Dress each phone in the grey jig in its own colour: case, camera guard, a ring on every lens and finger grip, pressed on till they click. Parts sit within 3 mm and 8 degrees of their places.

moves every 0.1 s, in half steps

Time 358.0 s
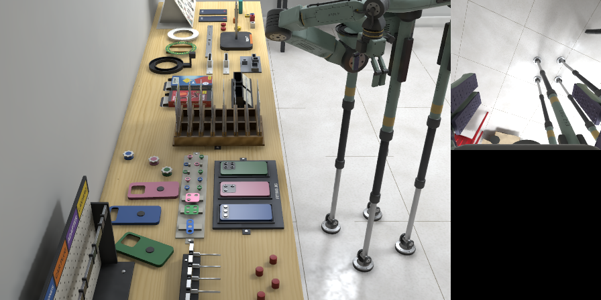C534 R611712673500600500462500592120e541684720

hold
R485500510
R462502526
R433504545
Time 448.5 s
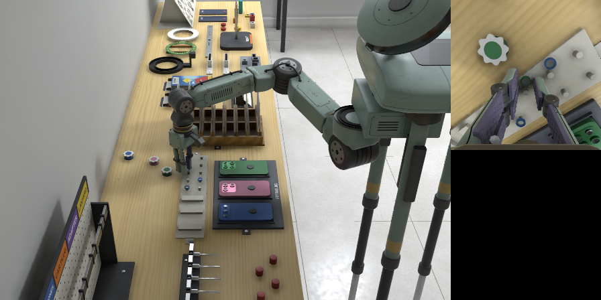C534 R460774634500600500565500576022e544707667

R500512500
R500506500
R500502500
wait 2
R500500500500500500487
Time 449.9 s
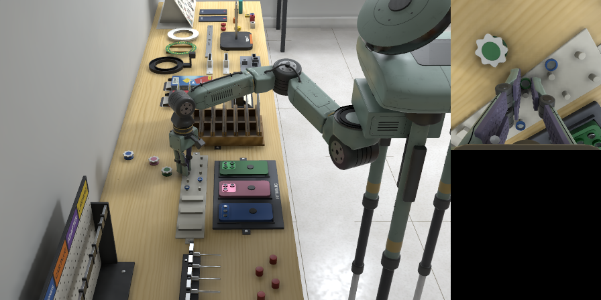C534 R460775634500600500565500576014e544708668

R500460500e502476495
R515448503e516470501
R545458509e543472514
R573478515e567480526
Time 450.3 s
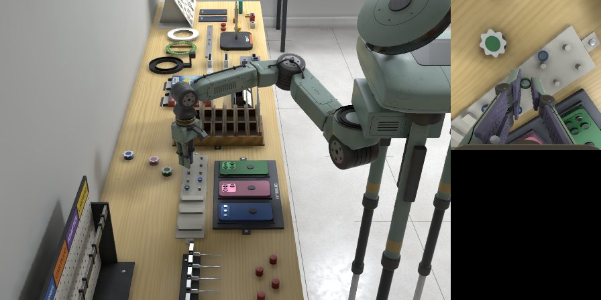C534 R464767635499600501565500576014e548703668

R590484519e585482531
R599490519e593488529
R602500520e596494525
R590508517e583498518
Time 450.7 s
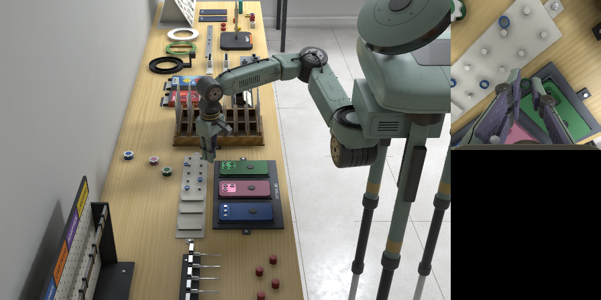C534 R481765638499600501565500576014e567700674

R568508515
R545508509
R520504503
hold
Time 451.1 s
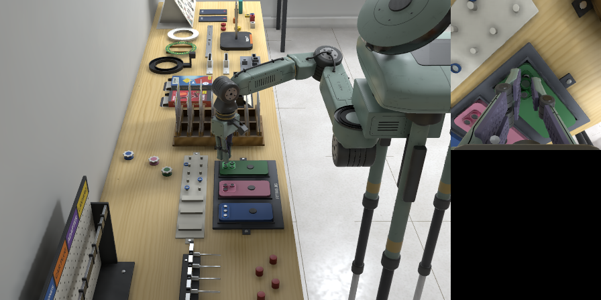C534 R494766641499600500565500576014e577701676

R500500500
hold
R500504500
R500516500
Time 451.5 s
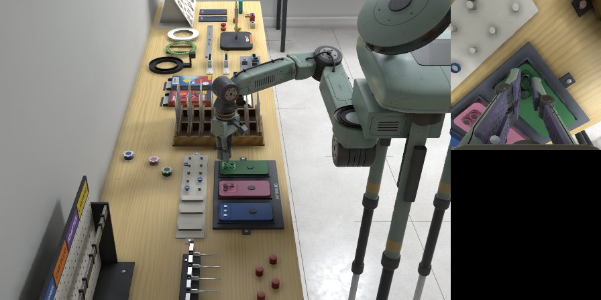C534 R494766641500600500565500576014e577701676

R500520500
R500516500
R500510500
R500506500
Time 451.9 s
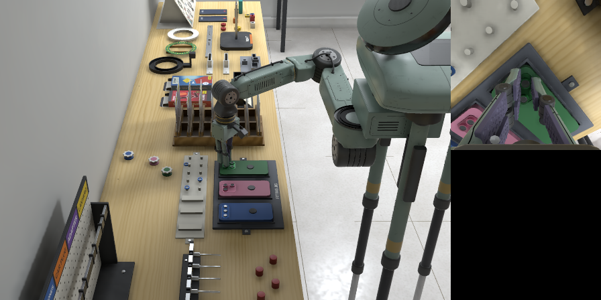C534 R494770641500600500565500576014e577703677

hold
hold
R500502500500500500510
R500502500500500500505
hold
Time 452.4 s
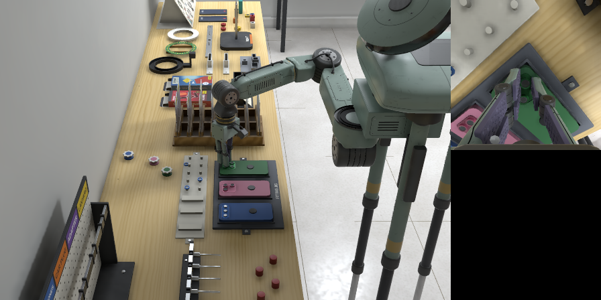C534 R494770641500600500565500576017e577703677

hold
R500500500
R500494500
R495492494
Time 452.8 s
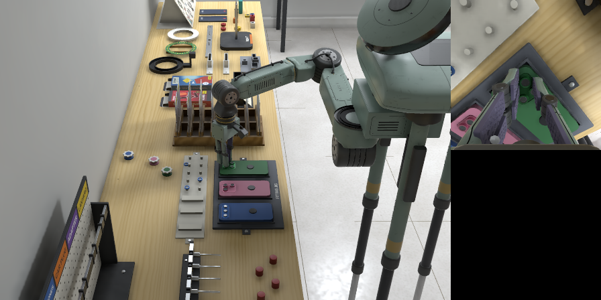C534 R494769641500600500564500576019e577703676

R485494483
R484500481
R490506489
R497510499e495498498
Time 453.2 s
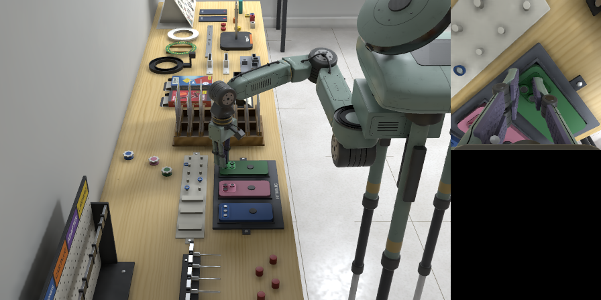C534 R491769638500600500565500576019e573702676

R500514500
R500514500
hold
hold
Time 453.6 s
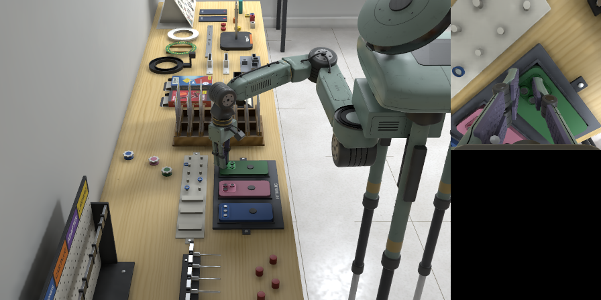C534 R491770638500600501565500576019e573702676

R500494500
R494478501
R460466509
R421468518e438490484
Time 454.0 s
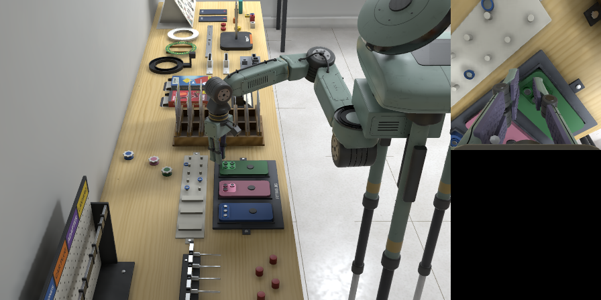C534 R486765639500600500565500576019e571701675

R389486525e410500476
R379502526e401512472
R397512523e415518474
R421514518
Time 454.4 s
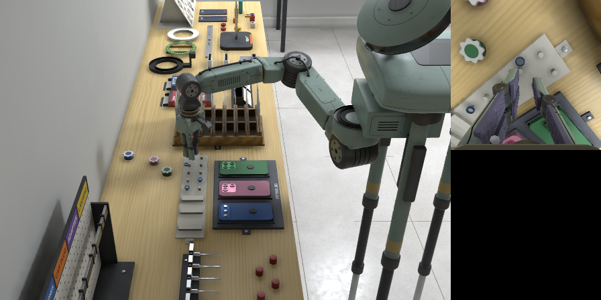C534 R464765644501600500565500576019e552703670

R458510510
R484504504
hold
hold
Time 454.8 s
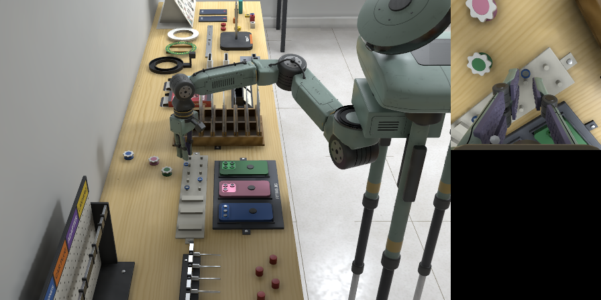C534 R460766645500600500565500576019e547704668

R500518500500500500503
R498534501
R498540501
R500534500
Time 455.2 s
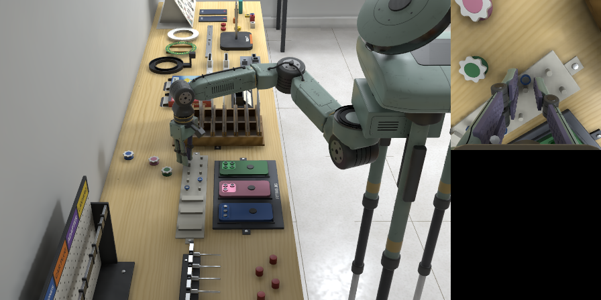C534 R460772645500600500565500576022e547707669

R500522500
R500512500
hold
R500502500
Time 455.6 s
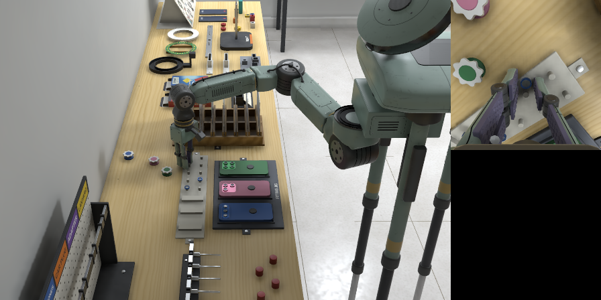C534 R460775645500600500565500576022e547709669

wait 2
R500500500500500500490
R500500500500500500490
R501500502500500500489
hold
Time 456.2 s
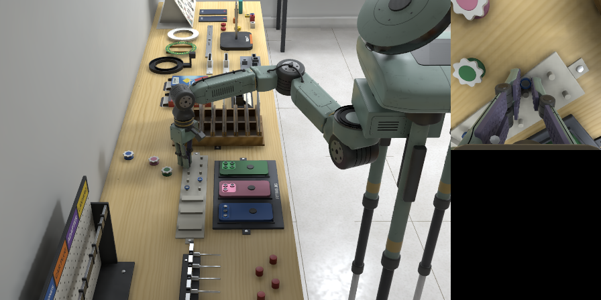C534 R460775645500600500565500576014e547709669

R500500500
R500500500500500500494
hold
R500500500500500500504
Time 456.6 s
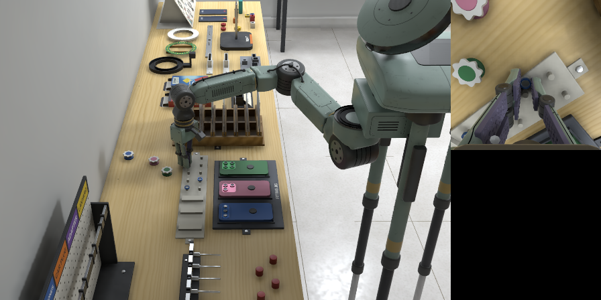C534 R460775645500600500564500576014e547709669

R500486500e501486497
R500460500e502474495
R509448482500484500500e504474495
R523462452500456500500e509484500
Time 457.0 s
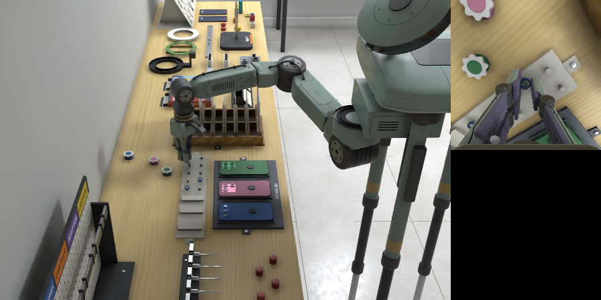C534 R460770645500600500564500577014e548705669

R536478426502428499500e510490502
R547482407500410500500e505496502
R550484400499404498500e500498500
R553486397499400498500e495502498
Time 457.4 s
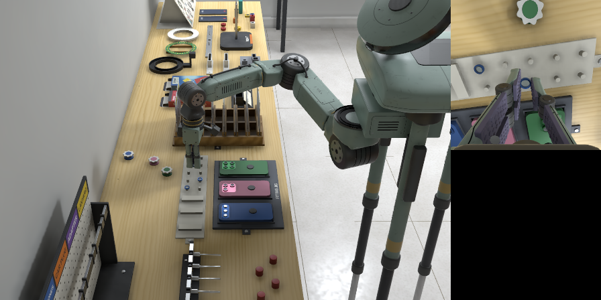C534 R469764626499600501507499600014e549704669

R552492395499398498500e486504494
R552498395499398498500e478512491
R551502393499398498500e466516486
R550506396499400498500e460518482
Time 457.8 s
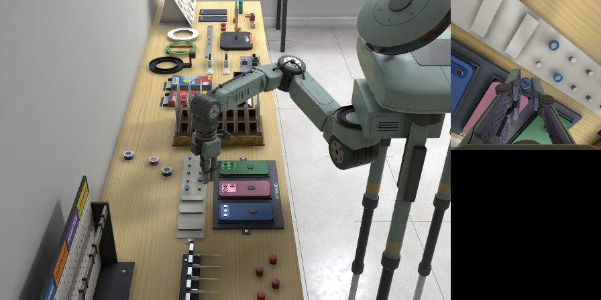C534 R480763604499600501438499578014e545706667

R551510398499400498500e455518478
R550512400499404498500e451518473
R546512409499412498500e448518468
R535510428499430498500e457514473
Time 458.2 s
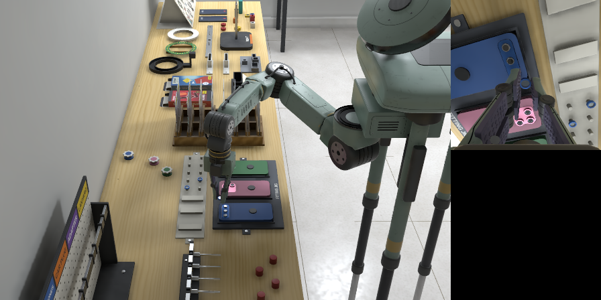C534 R490765584500600501402500520014e535709662

R522506455499456498500
R509502482498482501500
hold
R498500501500500500500
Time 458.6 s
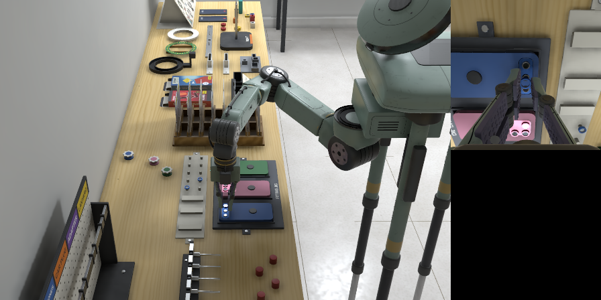C534 R493766578500600500400500500014e531710660

hold
R500500500
R501506502
R500518500
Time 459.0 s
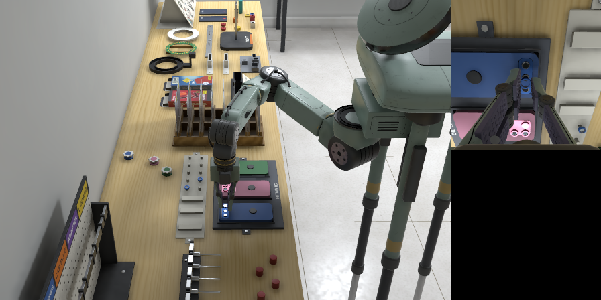C534 R493766578500600501400500500014e531710660

R498524501
R500518500
R500514500
R500516500
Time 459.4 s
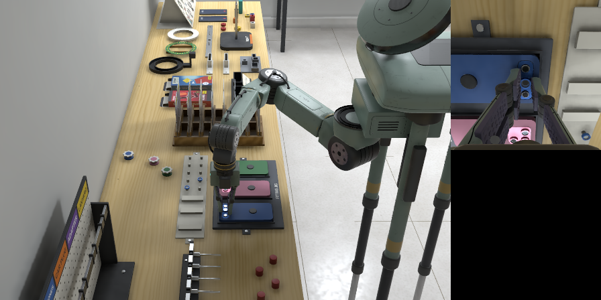C534 R493771578500600501400500500014e531712660

R500514500
hold
hold
R500508500500500500510
R500502500500500500505
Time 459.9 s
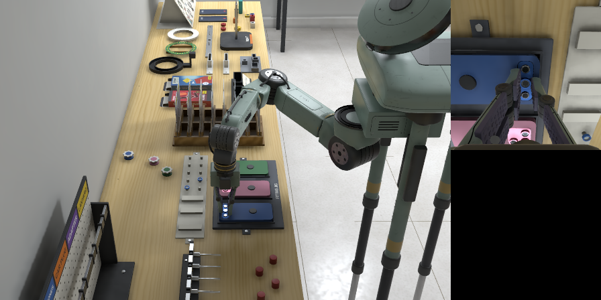C534 R493771578500600500400500500014e531713660

hold
R500498500
R500488500
R498474505e507480501
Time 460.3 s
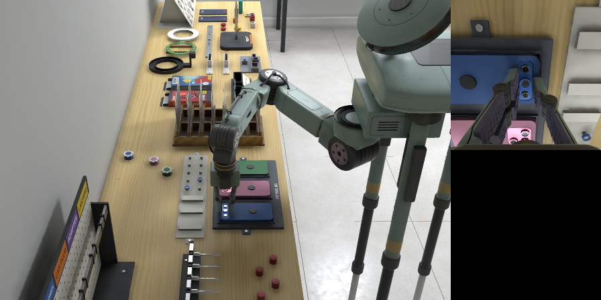C534 R493771578500600500400500500019e531713660

R486466530
R473466557
R460474581
R455482592e541504528
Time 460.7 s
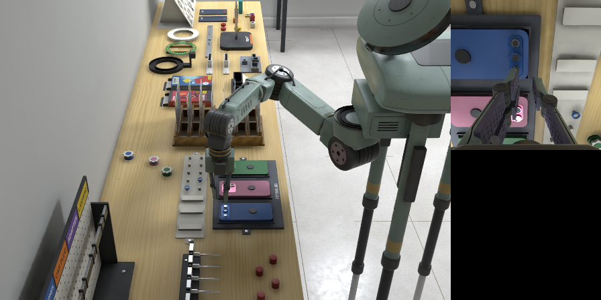C534 R488763588500600500400500500019e537711664

R453494598e540508527
R453504598e537510524
R454514595e530514519
R455516592e523516515
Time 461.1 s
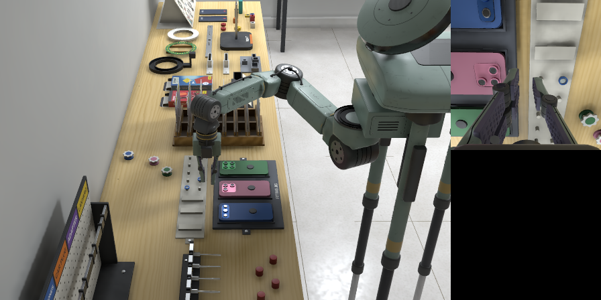C534 R480763606500600500400500500019e545713669

R464516574e517516512
R474514554e510510506
R486508530
hold
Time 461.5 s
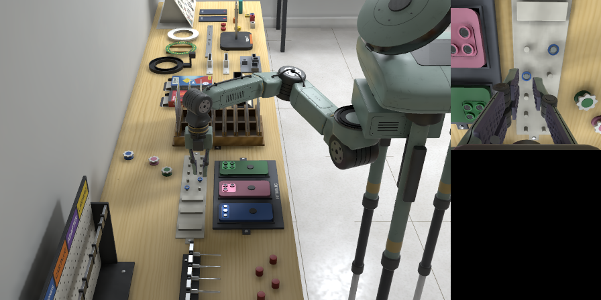C534 R473766621500600500400500500019e547716671

hold
hold
hold
hold
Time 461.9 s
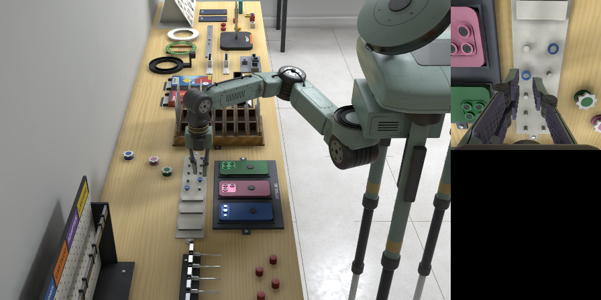C534 R473766621500600500400500500019e547716671

R499518498500500500504
R497534499
R497536499499500498500
R500524500
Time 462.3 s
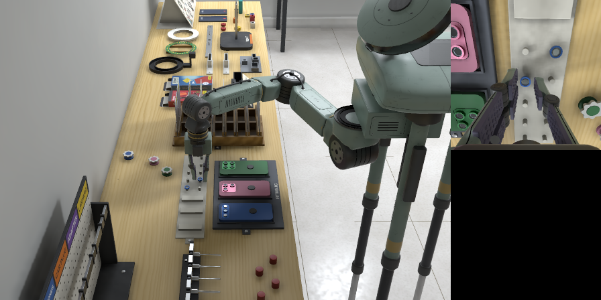C534 R472772621500600500400500500023e547719671

R500512500
hold
R500500500
hold
R500500500500500500487
R500500500
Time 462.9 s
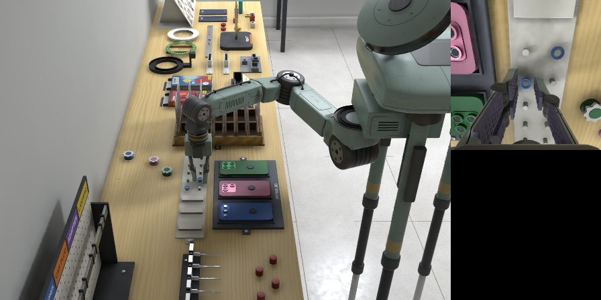C534 R472773621500600500400500500023e547720671

hold
hold
hold
hold
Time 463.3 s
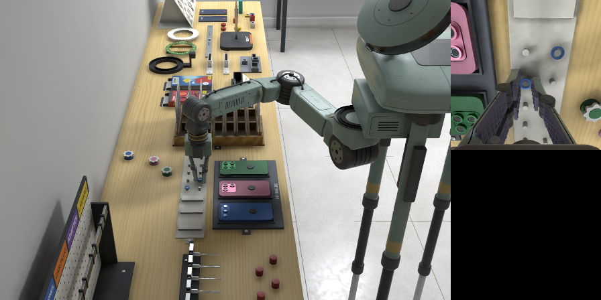C534 R472773621500600500400500500014e547720671

R500500500500500500494
hold
R500496500
R500478500500500500504
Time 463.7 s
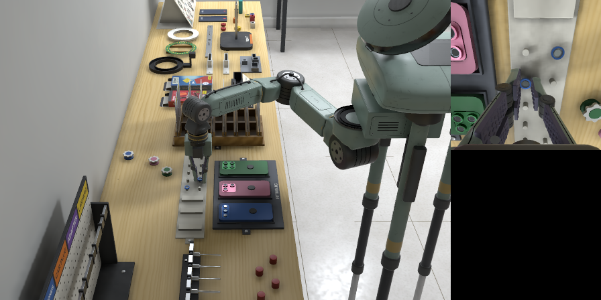C534 R472773621500600500400500500014e547719671

R504460494e501472497
R518456469500496500500
R534462435500492500500
R551474407500488500500
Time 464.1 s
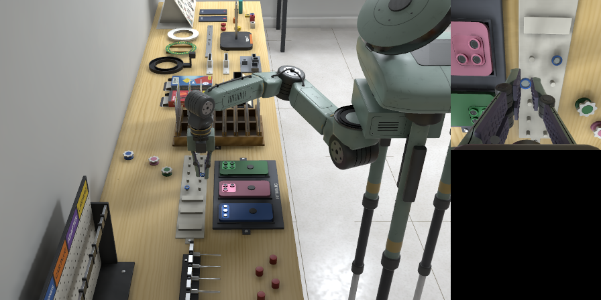C534 R476765614500600500400500498014e546715670

R559488391500486500500e470486481
R562502388499484498500e464486478
R560512393499484498500e457494473
R548518413499488498500e460500475
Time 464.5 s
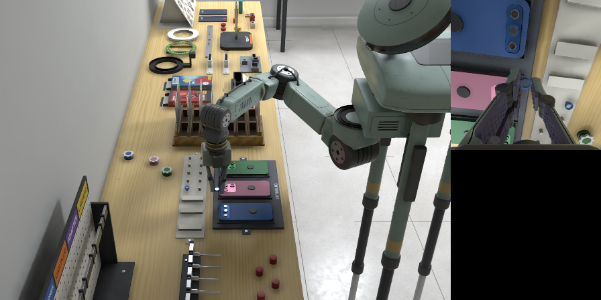C534 R488764592500600501401500487014e539712666

R534516435499492498500e468504481
R520508465497496499500e482504487
R507504487e496502497
hold
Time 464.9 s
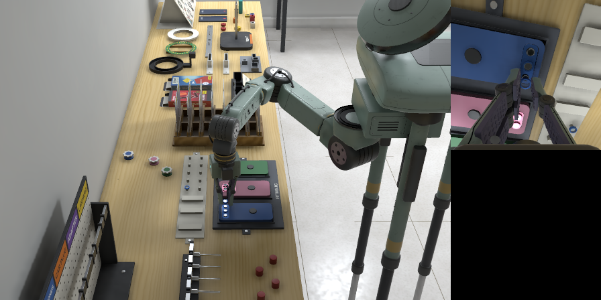C534 R493766583500600500401500483014e535712663

hold
R500512500
R501524502
R501524502
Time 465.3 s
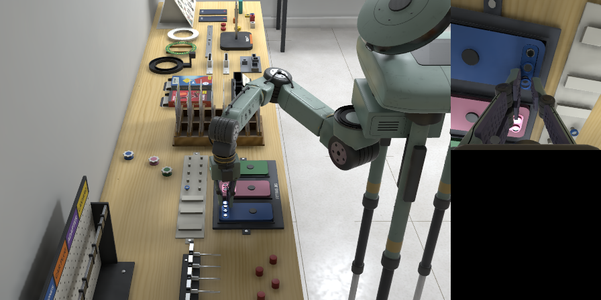C534 R493769583500600500401500483014e535714663

R498516501
R500514500
R500514500
R500514500
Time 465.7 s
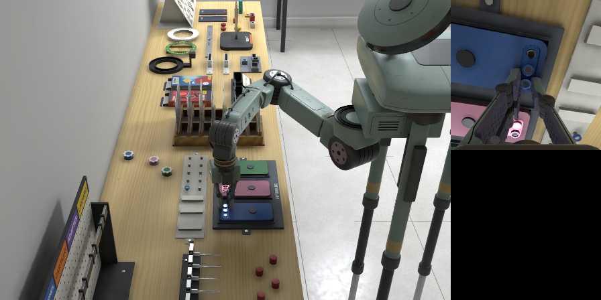C534 R493771583500600500401500483014e535715663

hold
hold
R500506500502500499510
R500502500502500499505
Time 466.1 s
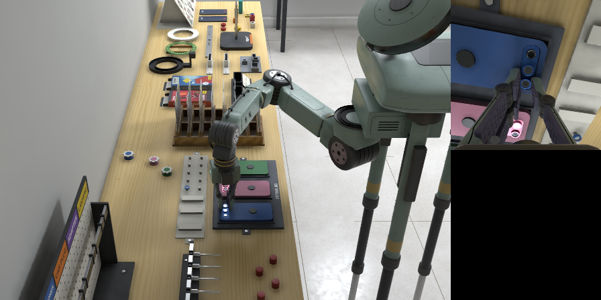C534 R493771583500600500401500483015e534715663

R500502500500500500500
R501500502
R500486500
R496472505500502500500
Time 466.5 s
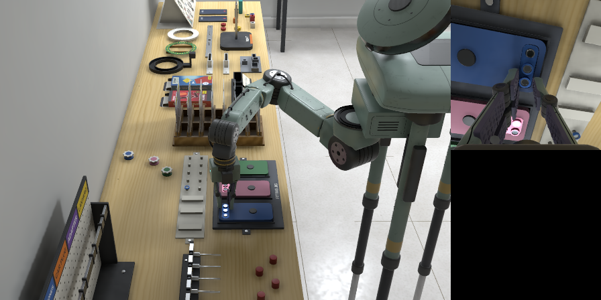C534 R493769583500600500401500483019e534715663

R473466523500512500500e507480501
R447468545500526500500e514478506
R425478565500538500500e512486505
R413490576500544500500e505494502
